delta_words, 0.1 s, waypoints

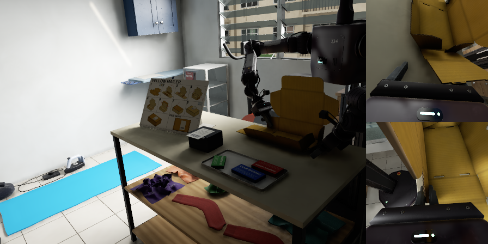R 419 511 1358, 37 74 -57, -82 -3 -57, 9. L 505 489 987, -13 73 67, 84 -28 47, 100. Base. Camera 1337, -3 32 95, 100 9 0

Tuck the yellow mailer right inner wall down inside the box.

R right 3 down 21 away 2 tipaway 0 open 1 L right 0 tipaway 0 B500500500
